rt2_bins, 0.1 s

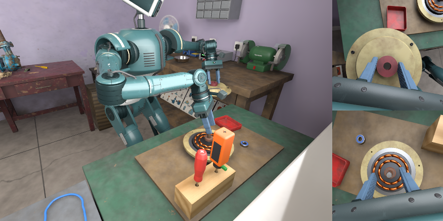R 507 -130 881, 37 9 -93, 20 -98 -1, 54. L 358 234 937, 35 -27 -89, -62 -78 -1, 47. Base. Camera 709 -710 1272, -52 71 -48, 80 59 1

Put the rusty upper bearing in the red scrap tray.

0 128 128 127 128 128 128 130 128 128 128 128 128 128 170 128 128 128
